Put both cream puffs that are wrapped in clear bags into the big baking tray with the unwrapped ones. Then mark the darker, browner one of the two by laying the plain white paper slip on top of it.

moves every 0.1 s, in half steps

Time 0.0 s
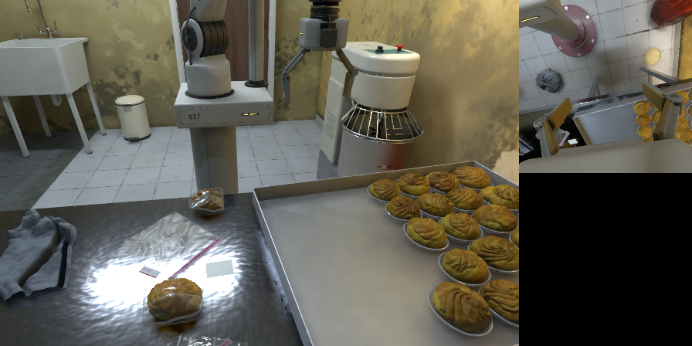C530 R538554439500600500599500515144

R500500500500500500470
R486504491
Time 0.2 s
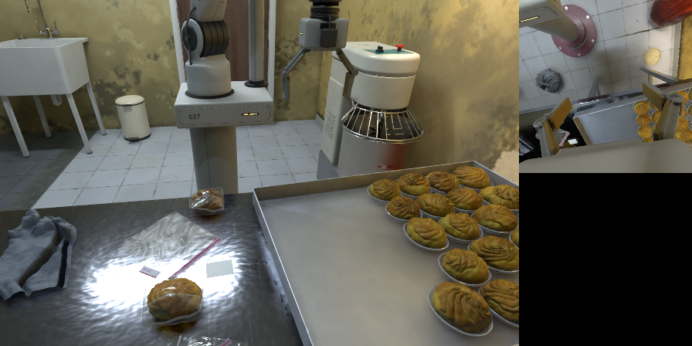C530 R538554439500600500599500515144

R466512475
R439522456500502500500
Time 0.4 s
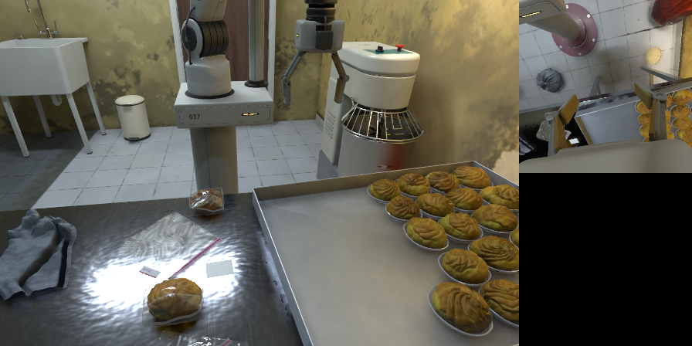C530 R534556436501600500599499515114

R420528439
R405532430500504500500
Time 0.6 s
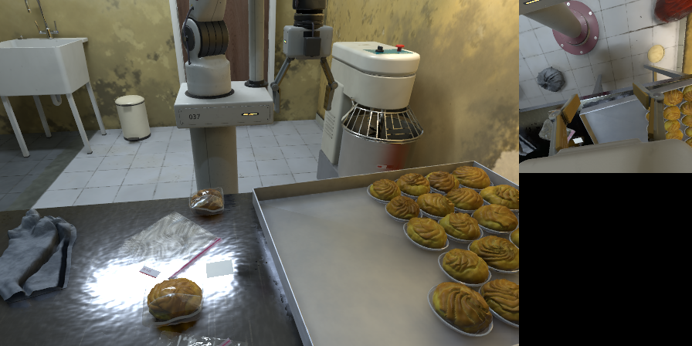C530 R526558430501600500599499514114

R399534428500504502500
R398536426498504502500
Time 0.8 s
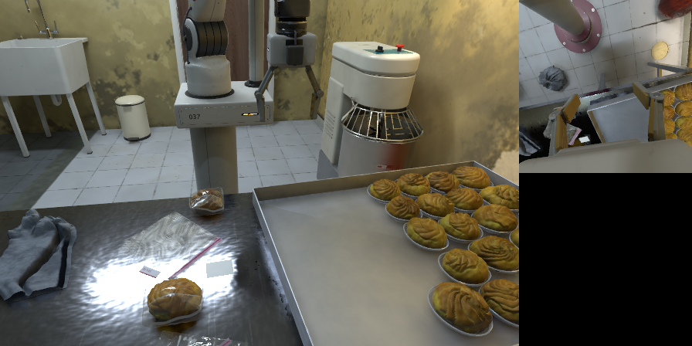C530 R517562423501600501599499512114

R398536424498504502500
R398536424
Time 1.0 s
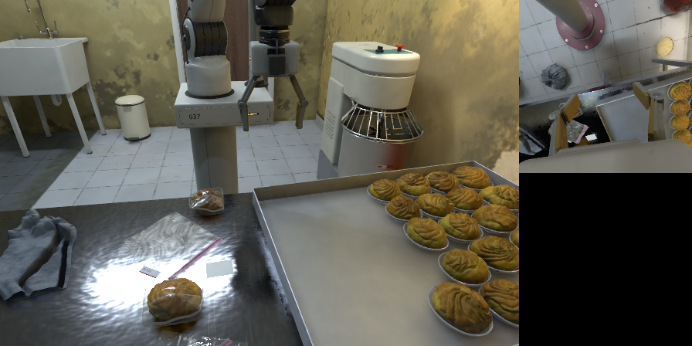C530 R507565416501600501599499511114

R398536424498504502500
R398536426
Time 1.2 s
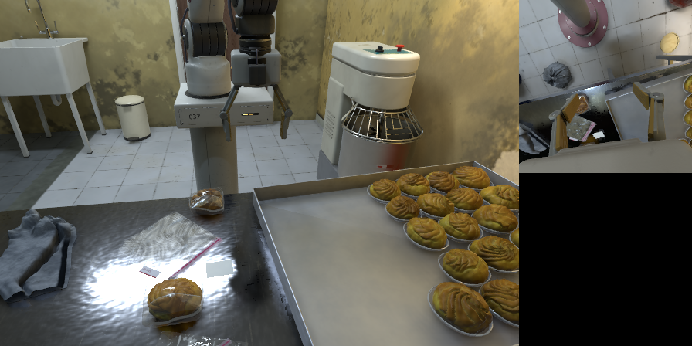C530 R498568409501600501599499510114

R398536426498504502500
R403534429
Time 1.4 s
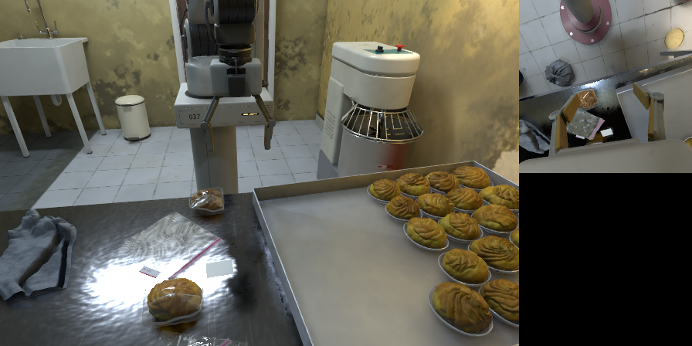C530 R488572403501600501600499509114

R412530435498502500500
R427526444498502500500
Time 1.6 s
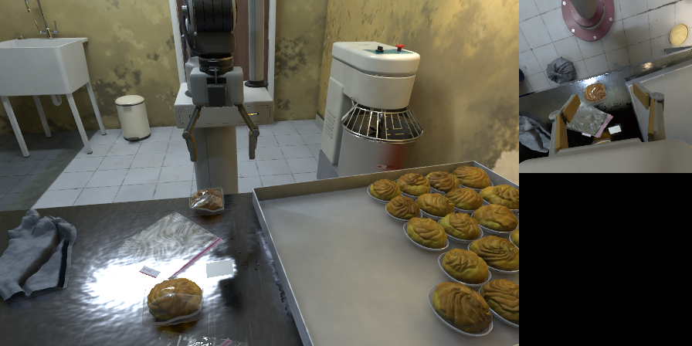C530 R480574397501600501600499508114

R439520454
R459514470498502502500
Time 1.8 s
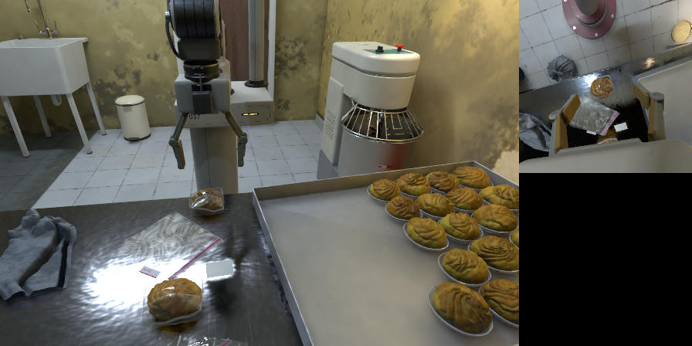C530 R475576393501600501600499508114

R478506484
hold
